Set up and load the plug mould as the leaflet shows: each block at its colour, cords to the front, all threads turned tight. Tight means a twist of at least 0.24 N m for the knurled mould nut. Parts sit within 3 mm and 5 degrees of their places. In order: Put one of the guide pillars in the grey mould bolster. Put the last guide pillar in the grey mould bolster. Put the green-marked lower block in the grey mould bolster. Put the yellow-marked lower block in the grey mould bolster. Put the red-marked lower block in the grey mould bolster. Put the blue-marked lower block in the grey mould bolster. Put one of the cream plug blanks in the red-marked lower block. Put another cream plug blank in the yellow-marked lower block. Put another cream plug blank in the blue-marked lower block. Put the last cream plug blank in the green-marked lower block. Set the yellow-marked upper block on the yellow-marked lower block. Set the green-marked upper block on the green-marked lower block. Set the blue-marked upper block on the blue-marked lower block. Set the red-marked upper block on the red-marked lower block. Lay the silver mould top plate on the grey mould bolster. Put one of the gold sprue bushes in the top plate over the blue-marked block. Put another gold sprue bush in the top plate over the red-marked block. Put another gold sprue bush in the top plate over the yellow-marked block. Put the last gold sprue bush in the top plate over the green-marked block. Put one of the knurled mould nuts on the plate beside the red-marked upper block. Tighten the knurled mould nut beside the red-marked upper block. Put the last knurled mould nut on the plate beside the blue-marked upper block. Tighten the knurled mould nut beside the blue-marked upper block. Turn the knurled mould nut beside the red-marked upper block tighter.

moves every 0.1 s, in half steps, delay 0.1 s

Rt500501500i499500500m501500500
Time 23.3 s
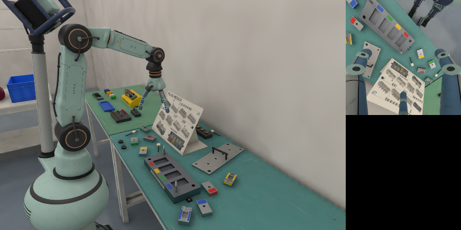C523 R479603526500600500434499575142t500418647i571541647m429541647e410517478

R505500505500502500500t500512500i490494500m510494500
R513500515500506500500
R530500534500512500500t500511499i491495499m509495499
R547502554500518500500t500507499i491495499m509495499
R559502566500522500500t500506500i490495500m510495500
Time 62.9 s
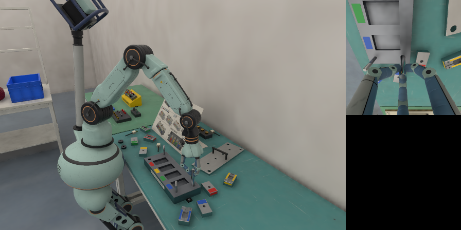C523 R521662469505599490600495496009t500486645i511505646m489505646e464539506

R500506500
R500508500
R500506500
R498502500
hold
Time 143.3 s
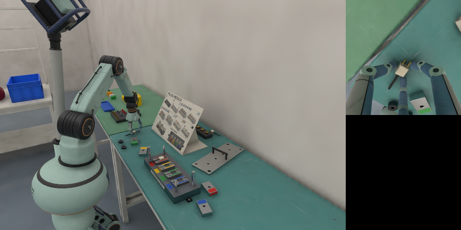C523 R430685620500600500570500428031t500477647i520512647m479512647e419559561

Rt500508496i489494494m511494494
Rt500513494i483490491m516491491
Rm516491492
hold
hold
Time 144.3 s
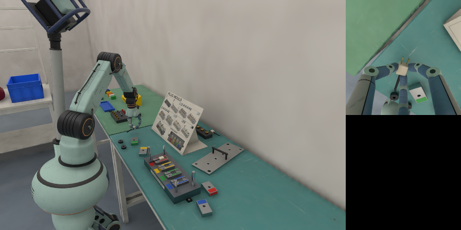C523 R430675620500600500570500428019t500480646i513510645m487509644e418554558

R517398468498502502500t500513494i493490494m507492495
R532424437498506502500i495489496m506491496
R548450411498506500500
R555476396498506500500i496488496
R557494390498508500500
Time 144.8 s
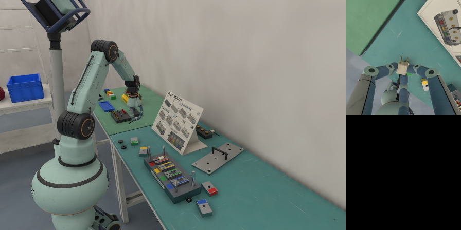C523 R438654604500600500567500426018t500479646i511510645m488509644e419537541

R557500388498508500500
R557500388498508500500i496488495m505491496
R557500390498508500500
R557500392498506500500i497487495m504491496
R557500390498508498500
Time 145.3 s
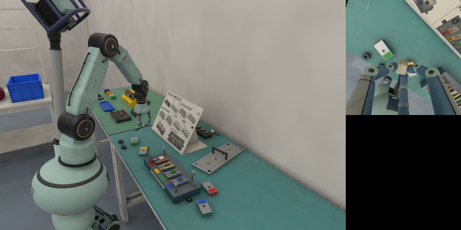C523 R454654574499600500562501421017t500478646i511509644m488508644e423528524

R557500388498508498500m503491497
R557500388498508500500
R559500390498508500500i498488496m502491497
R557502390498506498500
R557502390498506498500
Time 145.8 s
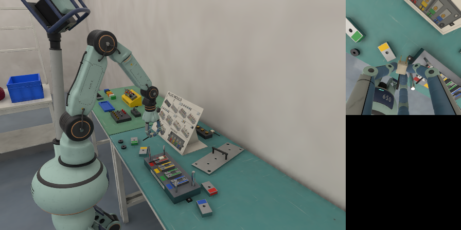C523 R471654540499600501555501417018t500478647i512508644m488507644e426524508

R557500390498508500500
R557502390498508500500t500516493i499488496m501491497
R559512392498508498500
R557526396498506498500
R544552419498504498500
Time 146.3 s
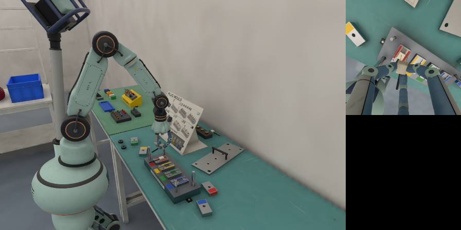C523 R485655513499600501550501413018t500478647i512508644m488507644e431524501

R531570445496504500500
R517564472
R506544490
R500522498500500498500
R500506500t500514494i500490498m499493499
